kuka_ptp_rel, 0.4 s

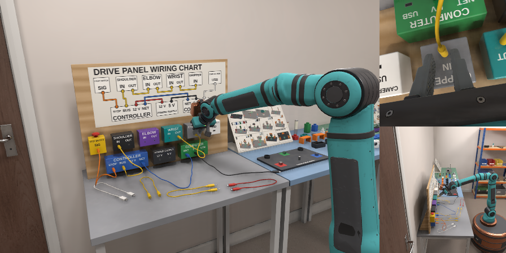R joints -22 3 102 -18 28 23, 799 265 176, 73 14 -67, -20 98 -1, 22. Camera -416 562 517, 95 -20 -24, -22 -98 -4

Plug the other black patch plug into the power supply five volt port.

PTP_REL {A1 -2.44, A2 -7.68, A3 7.17, A4 -9.13, A5 5.82, A6 14.83}
